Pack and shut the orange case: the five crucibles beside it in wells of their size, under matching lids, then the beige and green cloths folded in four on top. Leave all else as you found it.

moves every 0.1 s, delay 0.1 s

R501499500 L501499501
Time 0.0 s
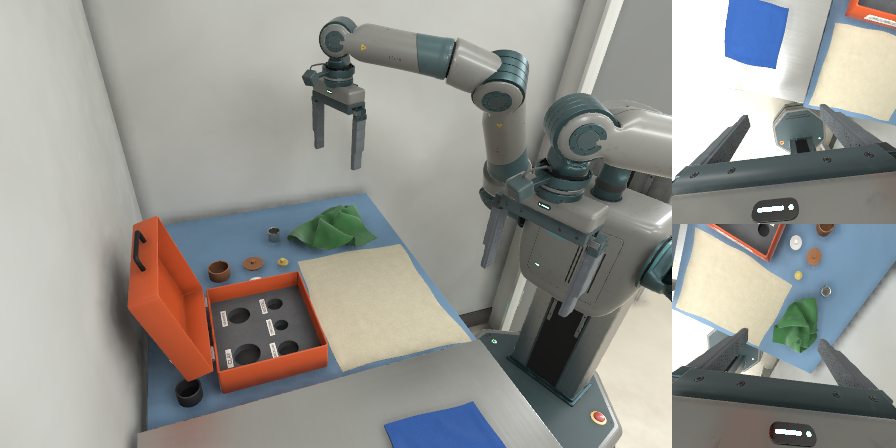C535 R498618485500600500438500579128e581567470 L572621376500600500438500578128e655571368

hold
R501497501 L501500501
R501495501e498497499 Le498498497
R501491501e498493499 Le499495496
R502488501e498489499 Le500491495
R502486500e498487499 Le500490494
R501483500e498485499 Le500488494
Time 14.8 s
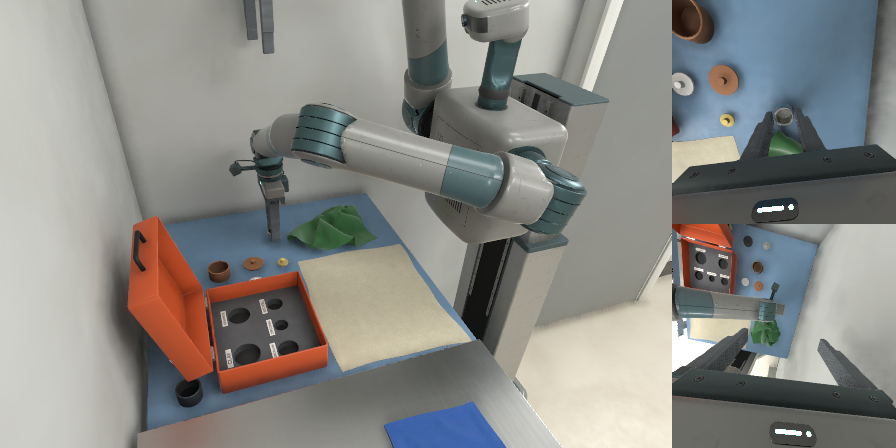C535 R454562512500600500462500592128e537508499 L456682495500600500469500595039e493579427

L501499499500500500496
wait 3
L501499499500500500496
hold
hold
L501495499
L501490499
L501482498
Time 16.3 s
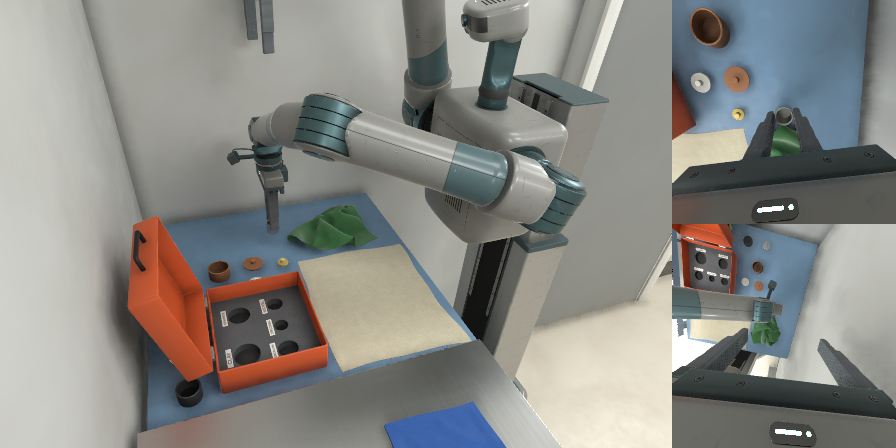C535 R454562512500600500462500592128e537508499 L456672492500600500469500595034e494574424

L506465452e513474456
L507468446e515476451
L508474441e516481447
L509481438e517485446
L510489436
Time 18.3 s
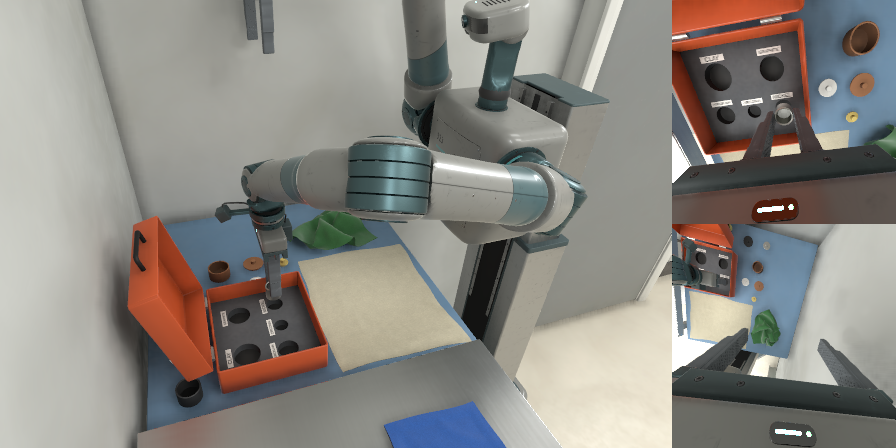C535 R454562512500600500462500592128e537509499 L464670426500600500469500595034e513567366

hold
hold
L501499500
hold
L501499501
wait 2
L501501501
L500504501
L500509500
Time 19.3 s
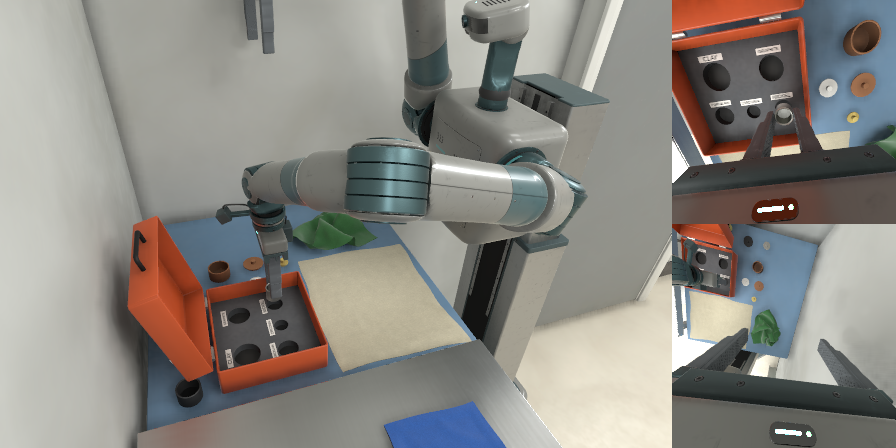C535 R454562512500600500462500592128e537509499 L464671426500600500469500595034e513567366

L500512500
L501514500
L501515501
L501514501e495508502
L501513501e495507502
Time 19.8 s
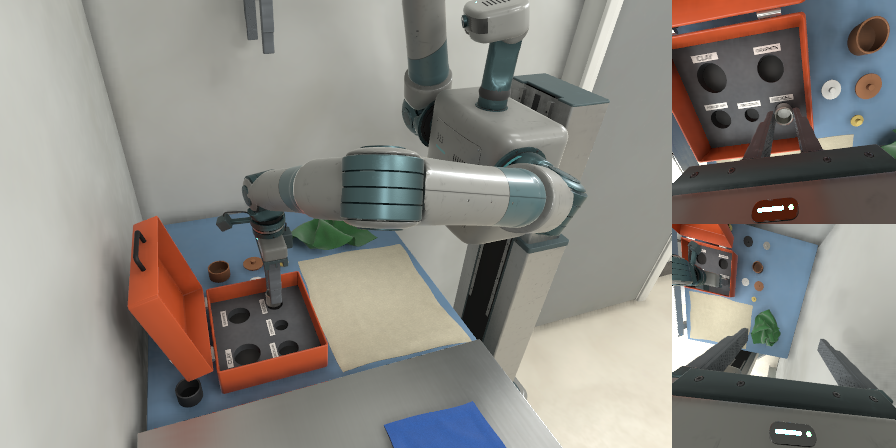C535 R454562512500600500462500592128e537509499 L464675426500600500469500595034e511570367

L500511500e496506502
L501513501
L501512500
L501511501
hold
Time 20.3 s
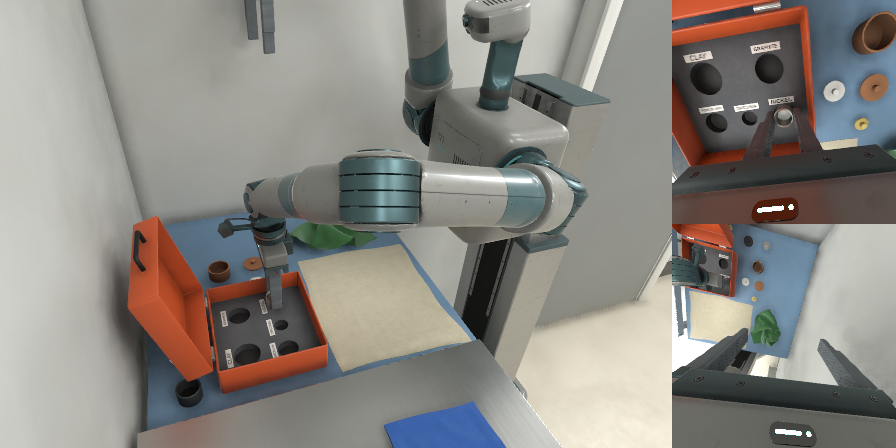C535 R454562512500600500462500592128e537508499 L464679426500600500469500595034e510572367

hold
hold
L502501501
L502499501
L502498500
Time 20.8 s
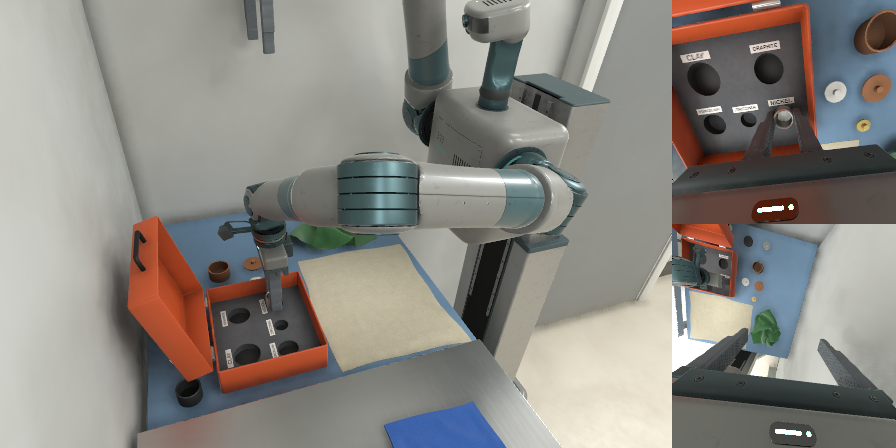C535 R454562512500600500462500592128e537509499 L464680426500600500469500595034e510573367

hold
hold
hold
hold
L501498500
hold
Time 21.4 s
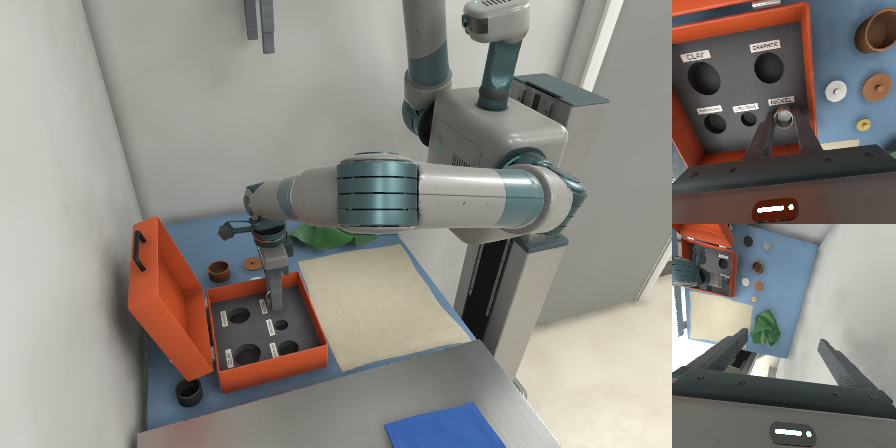C535 R454562512500600500462500592128e537508499 L464680426500600500469500595034e510572367

L501499500
L501501500
L501502500
L501503500
L501502501
L501502501
hold
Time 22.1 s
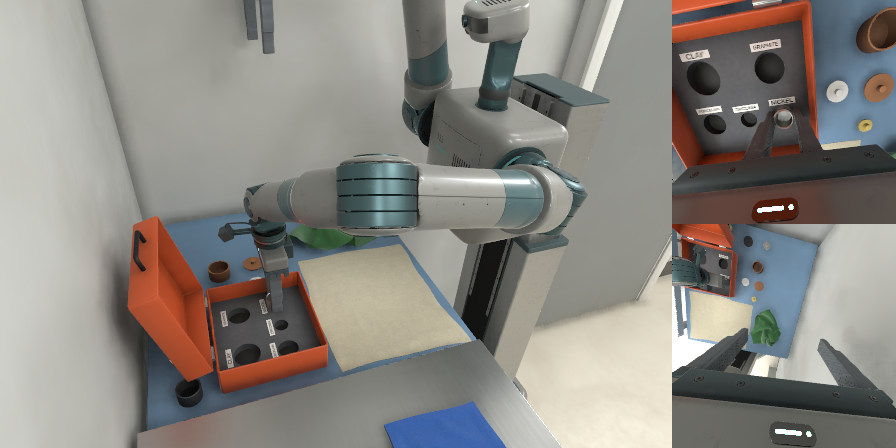C535 R454562512500600500462500592128e537508499 L464681426500600500469500595034e510573367

hold
L501501501500500500508
hold
L501501501500500500510
hold
L501500501
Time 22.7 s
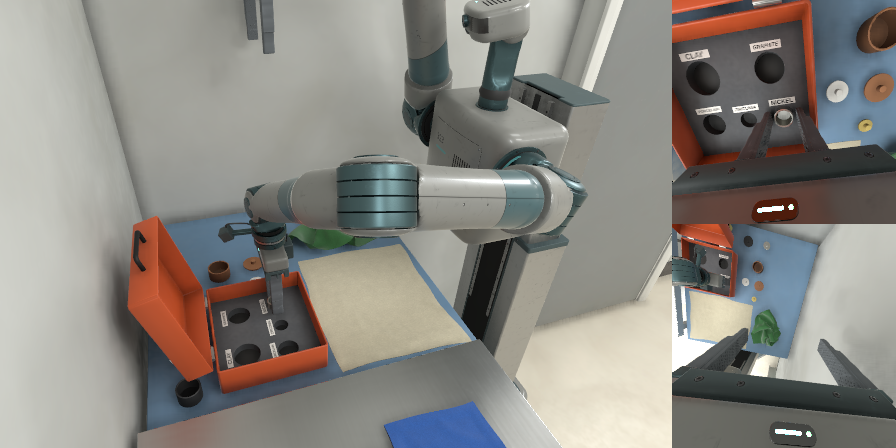C535 R454562512500600500462500592128e537508499 L464681426500600500469500595044e510573367

hold
hold
L501500501500500500496
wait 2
L501500500500500500496
L501500500500500500495
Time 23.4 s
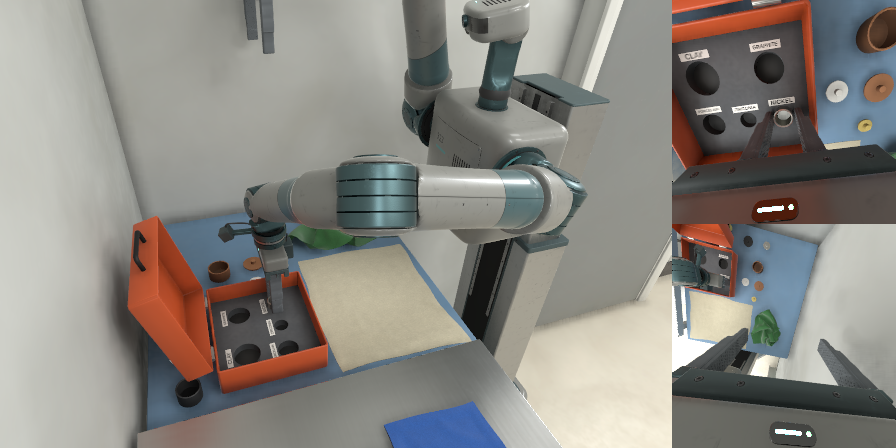C535 R454562512500600500462500592128e537508499 L464681426500600500469500595036e510573367

hold
L501500500500500500503
L501500500500500500506
hold
L501499501
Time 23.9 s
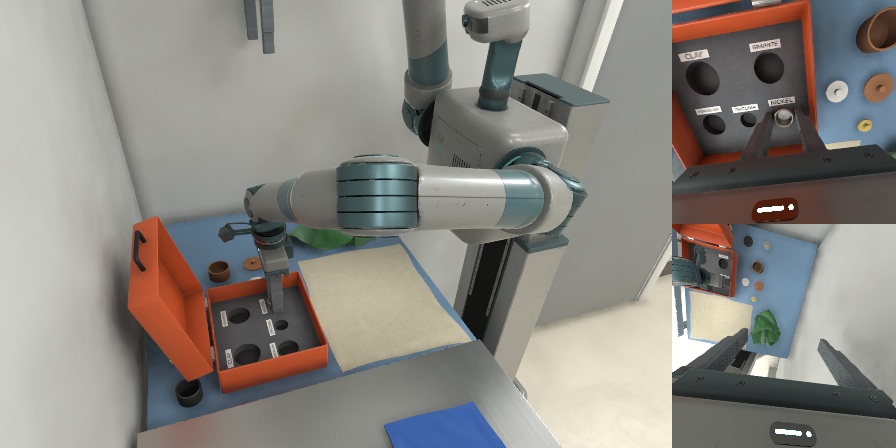C535 R454562512500600500462500592128e537508499 L464681426500600500469500595040e510573367

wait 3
L501499500500500500503
L501498500500500500503
L501494500
L501488501
L499479502
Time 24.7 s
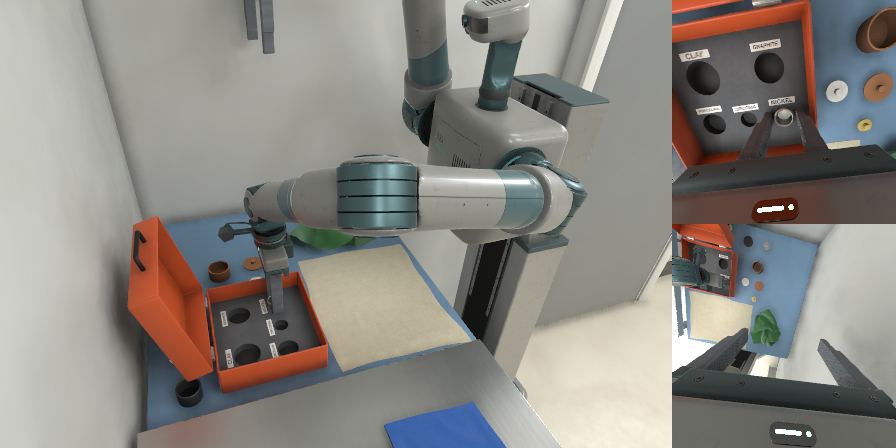C535 R454562512500600500462500592128e537508499 L464680426500600500469500595043e510573367

L497470504500500500514
L491463509e501484509
L483460516500500500512e497483517
L473464525e488488528
L464469535500500501504
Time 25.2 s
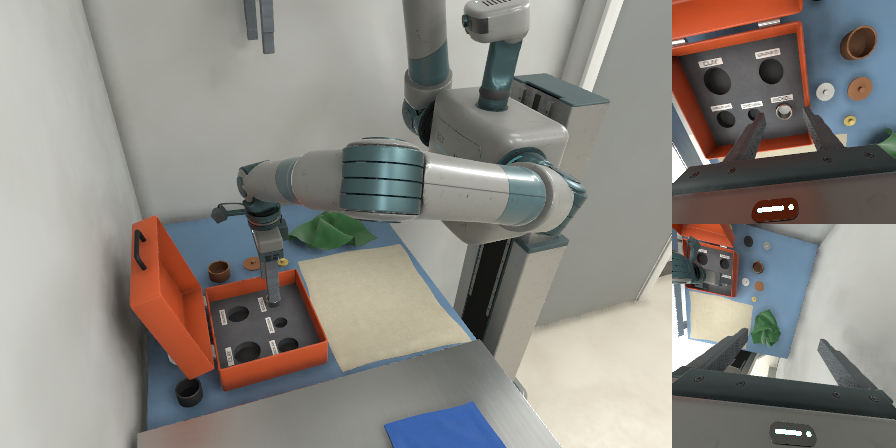C535 R454562511500600500462500592128e537508499 L461669428500600500469500595069e511568368

L457481539
L452491541
L449499541
L448503541500500500503
L452507538e473528555
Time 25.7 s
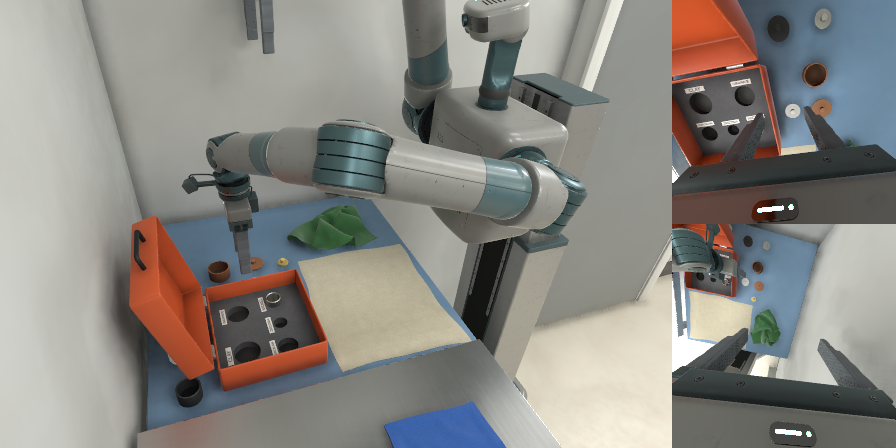C535 R454562512500600500462500592128e537508499 L443663443501600500469501595076e502569385

L457511535e477529552
L466516528e483527543
L475520521
L484519514
L490515509
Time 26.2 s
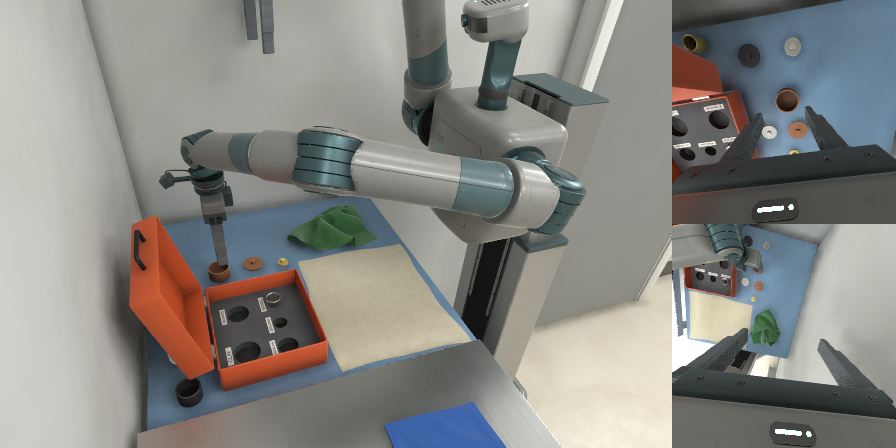C535 R454562512500600500462500592128e538508499 L429668455501600500469501595076e494580403

L495509505
hold
hold
hold
L501500499
hold
